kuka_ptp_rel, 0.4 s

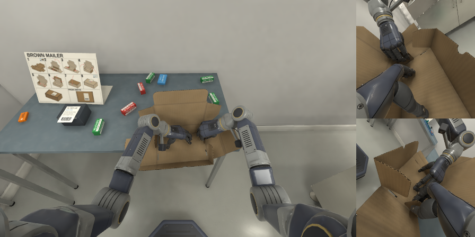R joints 21 31 -25 68 52 -86 -99, 527 -135 37, 26 4 -96, -11 99 1, 0, tips 15 42 124, 21 55 126, 4 54 125, -13 53 121, -28 52 110. L joints -7 27 -11 68 38 -74 -62, 501 -3 15, 3 -3 -100, -27 96 -3, 96, tips 14 12 123, 21 -106 124, 4 -105 125, -13 -107 122, -28 -104 102. Torso joints 633. Base. Head 0 50. Camera 105 1 690, 64 0 -76, 0 -100 0

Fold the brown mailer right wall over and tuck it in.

R: PTP_REL {A1 0.09, A2 -0.25, A3 -0.04, A4 0.41, A5 -0.15, A6 -0.02, A7 0.16}
L: PTP_REL {A1 0.30, A2 0.13, A3 0.22, A4 7.82, A5 -0.66, A6 -5.94, A7 5.39}
L: GRIP(95.5)
L: SET_thumb({thumb_x 1.7, thumb_y 4.1, thumb_z -0.4})
L: SET_middle({middle_x -0.6, middle_y -11.6, middle_z -0.6})
